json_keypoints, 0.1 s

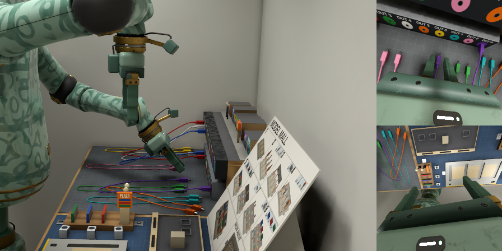R 325 -177 299, 0 0 -100, 0 -100 0, 110. L 506 211 47, 64 -9 -76, -15 -99 0, 22. Base. Camera 222 -1349 539, 19 96 -23, 98 -18 3
{"right": {"points": [324.7, -177.2, 418.9, 324.5, -112.1, 299.0, 324.5, -242.1, 298.9]}, "left": {"points": [429.6, 222.6, 138.9, 502.9, 190.6, 47.0, 509.3, 231.9, 47.2]}, "base": [0.0, 0.0, 0.000]}

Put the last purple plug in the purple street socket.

{"right": {"points": [325.0, -177.3, 418.8, 324.8, -112.3, 298.9, 324.8, -242.3, 298.8]}, "left": {"points": [433.7, 220.5, 122.6, 507.0, 188.4, 30.8, 513.4, 229.8, 31.0]}, "base": [0.1, 0.0, 0.000]}
